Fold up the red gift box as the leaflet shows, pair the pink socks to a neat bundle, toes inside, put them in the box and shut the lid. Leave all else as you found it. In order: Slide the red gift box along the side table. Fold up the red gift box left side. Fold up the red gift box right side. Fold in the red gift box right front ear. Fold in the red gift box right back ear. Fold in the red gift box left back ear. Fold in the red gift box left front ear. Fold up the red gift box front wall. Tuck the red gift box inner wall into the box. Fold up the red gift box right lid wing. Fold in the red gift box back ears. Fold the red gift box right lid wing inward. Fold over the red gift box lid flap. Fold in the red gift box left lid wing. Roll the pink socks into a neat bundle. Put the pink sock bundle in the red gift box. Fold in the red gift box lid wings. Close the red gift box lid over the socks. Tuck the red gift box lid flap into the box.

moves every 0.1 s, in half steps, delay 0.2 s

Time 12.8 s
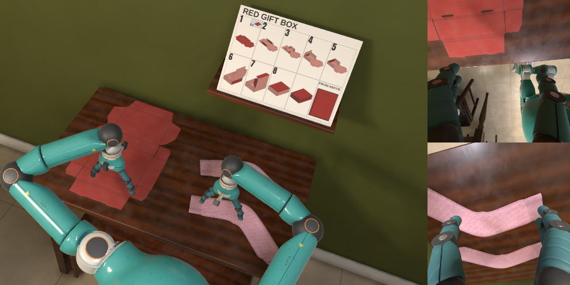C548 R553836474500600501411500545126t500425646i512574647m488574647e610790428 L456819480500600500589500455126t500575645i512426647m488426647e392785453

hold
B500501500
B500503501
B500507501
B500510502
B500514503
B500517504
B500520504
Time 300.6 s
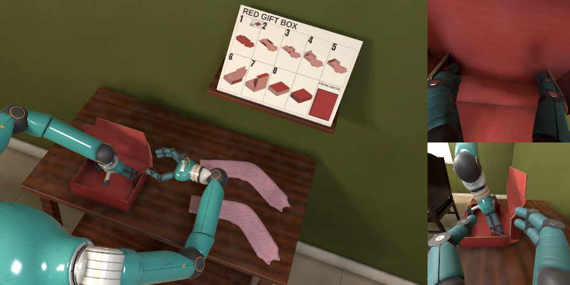C548 R492816504410521538536487593061t500455646i512533647m488534647e525822412 L456859517512592536403503524126t500576646i512425646m488426647e380773499

R502480513500502494500t500512500i500489500m500488500 Li500514505
R500478513502502494500t500512500i500494500m500494500 L499522498t500492503
R498480512502500494500t500513500i500496500m500495500 Li500514505
R498480514500500494500t500513500
R498480514500500494500t500508498i500492498m500492498 Li500514505
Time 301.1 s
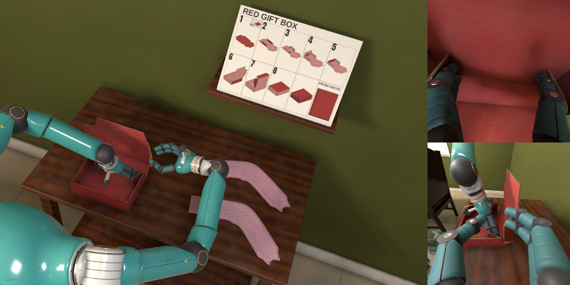C548 R492809506412526539535484592029t500471646i512517647m488517647e527817415 L456859517512592536403503524126t500576646i512425646m488426647e380773499

R496480513500500494500t500503500i500499500m500499500 Li500514505
R493480515499500496500t500502500m500501500
R493482517501500496500
R493482517502500494500 Li500514505
R493484515500500494500
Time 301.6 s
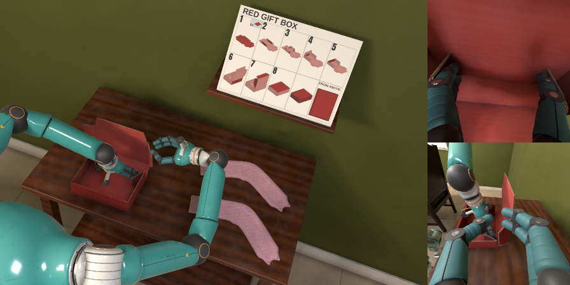C548 R491804510413531538534482592014t500482645i512513646m488513647e527813419 L456858517513592536403504524126t500576645i512426647m488426647e380773499

R491484516500500494500
R491484516500500494500
R488484517500500494500
R488488517500500494500
R486492519500500494500 Lt500492502
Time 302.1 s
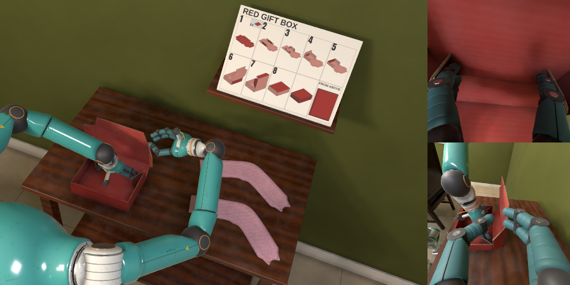C548 R488798514415537539533479592014t500484646i512515647m488515647e527808424 L456858517513592536403504524126t500576645i512426647m488426647e380773499

R484494518502500494500
R482498518502500492500 Li500514504
R482500518500500492500 Lt500492503
R482500518500502494500
R481502515499502496500
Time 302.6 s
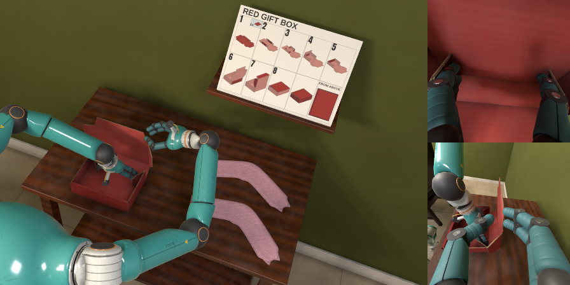C548 R484796517417541539532477592014t500484646i512515647m488515647e525805428 L456858517513592536403504524126t500576645i512426647m488426647e380773499

R481502515499500496500 Lt500491503
R480502517501500496500
R480502517501500496500
R479502515500500494500 Lt500491504i500514504
R481504513
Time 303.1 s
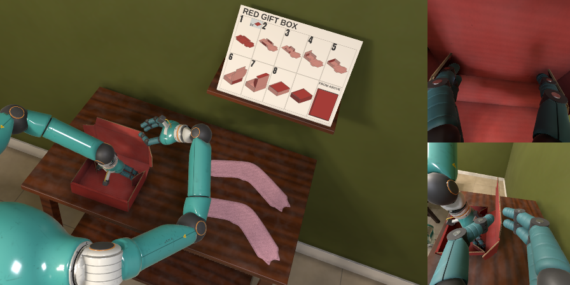C548 R479796521420545539531475592014t500484646i512515647m488515647e523804431 L456858517513592536403504524126t500576645i512426647m488426647e380773499

R484504512501500498500
R491504510501500498500
R496502505
hold
hold
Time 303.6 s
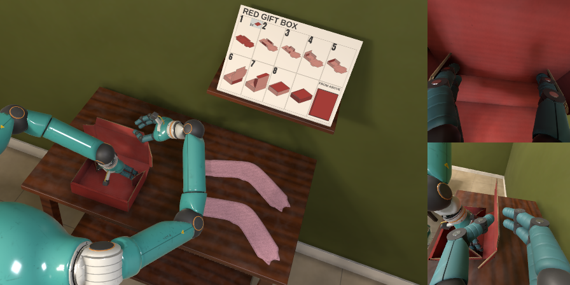C548 R474797524421548539530474592014t500484646i512515647m488515647e521803434 L456858517513592536403504524126t500576646i512426647m488426647e380773499

R501502502
hold
R500514506
R500526508
R500530508498500499500 Lt500492503
R500528508 Li500513504
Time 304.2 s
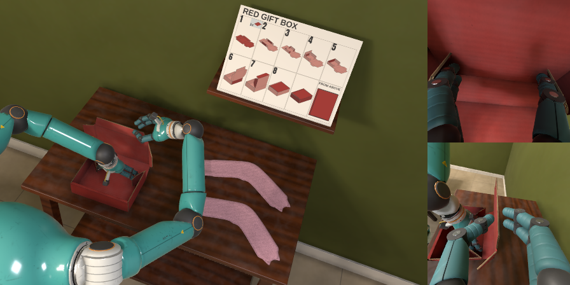C548 R474799525421548539530474592014t500484646i512515647m488515647e521804434 L456858517513592536403504524126t500576646i512426647m488426647e380773499

R500526508507500498500
R500524508516500496500
R500522506519500493500
R500520506521500494500
R500514506521500494500 Lt500492502
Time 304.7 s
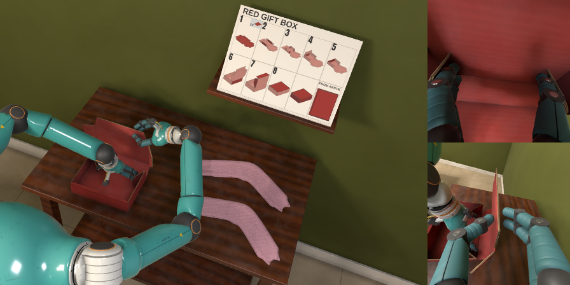C548 R473805527423547543529467590014t500484646i512515647m488515647e520807433 L456858517513592536403504524126t500576646i512426647m488426647e380773499

R500506506523500492500
R500504506524500490500
R499504504523500492500e505514483
R499504504523500492500 L497522497t500492503
R501504504525500493500
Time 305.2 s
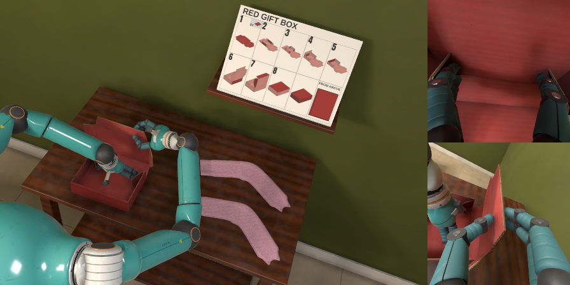C548 R473807528426543552526447581014t500484646i512515647m488515647e520812429 L456858517513592536403504524126t500576645i512426646m488426647e380773499

R499504502528500492500
R499504496530500490500 Li500513505
R498504493533500489500
R498504493535500490500 Lt500491504
R499504496532500491500i500499499
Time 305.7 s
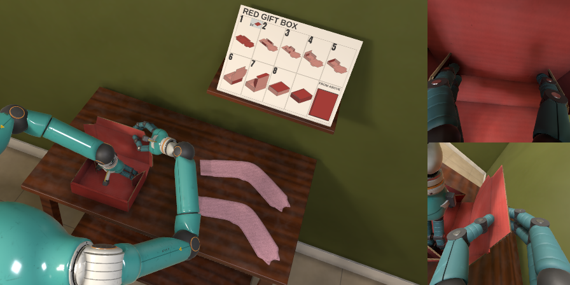C548 R472807527430533563519424561015t500484646i512516647m488515647e520820422 L456858517513592536403504524126t500575645i512426647m488426647e380773499

R499506496532500491500
R499506496533500489500
R499506496533500489500i500497499 Lt500492503i500514504
R499508496535500490500
R499508496535500490500t500502499i500495498
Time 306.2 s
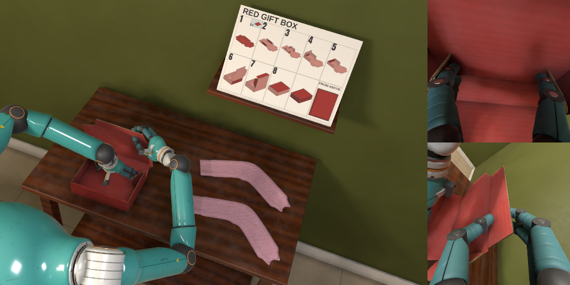C548 R472808526432521570512408538016t500483646i512518647m488515647e518826417 L456858517513592536403504524126t500575646i512426647m488426647e380773499

R499508498533500489500
R499508498533500489500i500494498 Lt500493503
R499508498535500490500i500494498 Li500514504
R501510498535500490500i500493498
R500510500535500490500t500503500 Lt500493502
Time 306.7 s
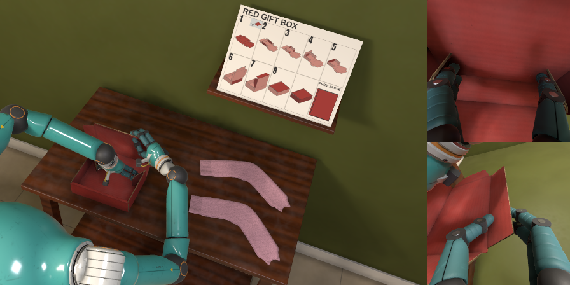C548 R471809524433505574502400509016t500483645i512518647m488515647e512834412 L456858517513592536403504524126t500575646i512426647m488426647e380773499

R500510500533500489500i500492497
R498510499533504489500 Li500513504
R498510499533508487500i500492497
R496510499531510486500t500504499i500491497
R498508499529508488500
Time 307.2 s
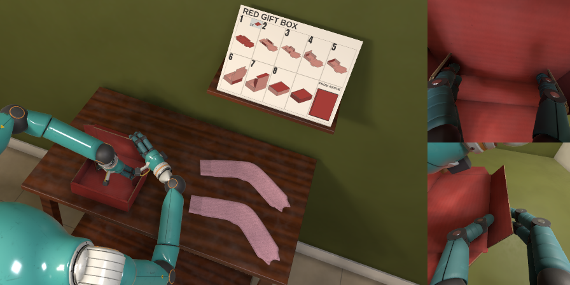C548 R471811523435489575492403479016t500483646i512517647m488515647e503842409 L456858517513592536403504524126t500576645i512426647m488426647e380773499

R498506501519506491500i500491497
hold
Rt500504498i500491496
Rt500505498
R499502502502500499500i500491497
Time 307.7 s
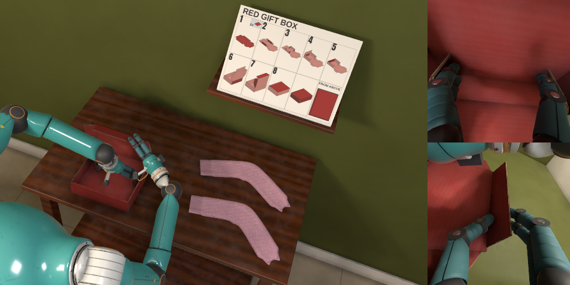C548 R471812523438481576484408464016t500483646i512516647m488515647e496846408 L456858517513592536403504524126t500576645i512426647m488426647e380773499

R498504501511506491500i500491497
R498506501519512485500
R496508501525514480500t500506498
R495508503525516478500
R495508503523516478500
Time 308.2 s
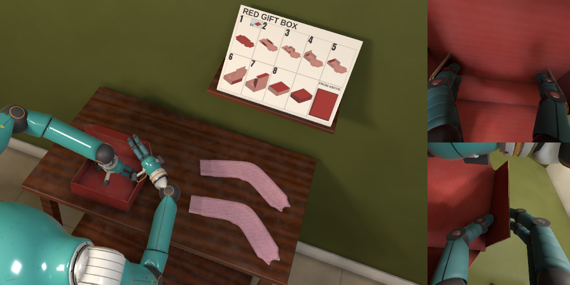C548 R471813523440478577475413456015t500483646i512515646m488515647e493847407 L456858517513592536403504524126t500576645i512426647m488426647e380773499

R493508502523516478500
R493510504523516478500i500491498
R492510506521514479500t500507498
R494506505512510487500
R497504503506504495500 Li500512504
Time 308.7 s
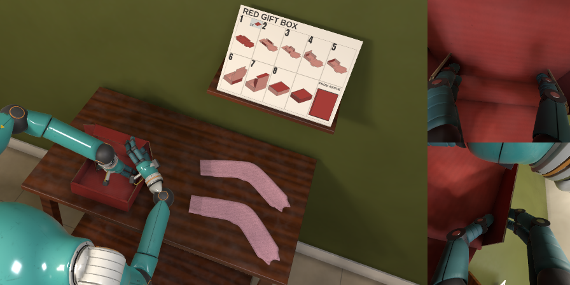C548 R470815523447472580451433444015t500483646i512514646m488515647e484851405 L456858517513592536403504524126t500576645i512426647m488426647e380773499

R497502503
hold
hold
R497500503494496505500i500492498
R499496504489492509500t500507498
R501494502483486516500i500493498
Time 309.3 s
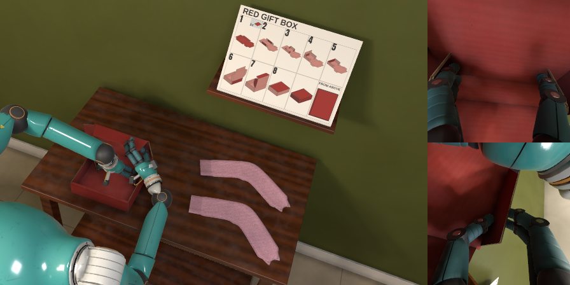C548 R470815523448471581448435444014t500483646i512514647m488515647e482851405 L456858517513592536403504524126t500576645i512426647m488426647e380773499

R504494501477482520500
R505492504475482522500t500507497
R507492504474482524500i500493497
R507494504474484524500t500505498
R507492504475484522500e538484507 Lt500493503
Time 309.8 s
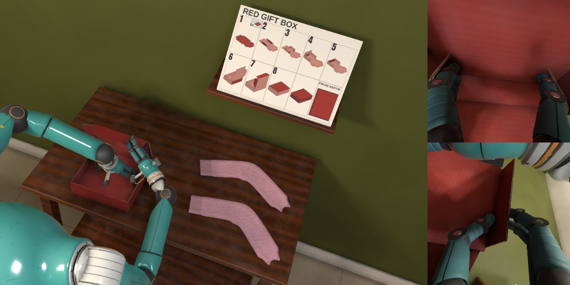C548 R470813523442477578469418452012t500486645i512515647m488515647e491848407 L456858517513592536403504524126t500575645i512426647m488426647e380773499

R505492504471488519500t500503499
R505492504466492515500
R506490506465494512500t500502500i500494497
R506490506465494512500t500501500i500495497
R505492506464494514500
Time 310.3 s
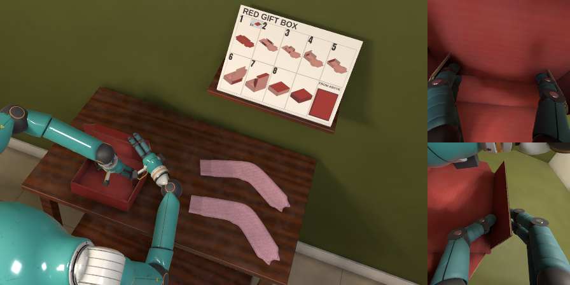C548 R471811523437486576488405472011t500487644i512514647m488515647e500844408 L456858517513592536403504524126t500575646i512426647m488426647e380773499

R505494506464494514500t500501499
R505496506465496512500i500498499
R503496503465496512500
R502498501463498512500t500501500i500499500 Lt500494502
R502498501463498512500i500500501
